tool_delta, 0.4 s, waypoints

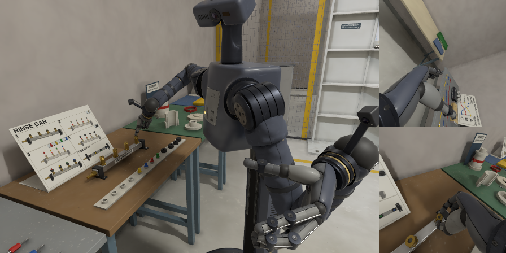R -311 464 1260, -42 90 -10, -15 3 99, 14, tips 14 26 124, 16 65 125, 6 45 64, -10 42 57, -22 41 52. L 92 212 304, -100 -5 5, 7 -33 94, 96, tips 15 12 123, 21 -106 124, 4 -106 125, -13 -107 122, -28 -104 102. Base. Camera 575, -1 33 94, 100 3 0

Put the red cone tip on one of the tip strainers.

R474428484488498523510t500494500i499508500m500498509r500498505l501498506 L500499499 B500500500
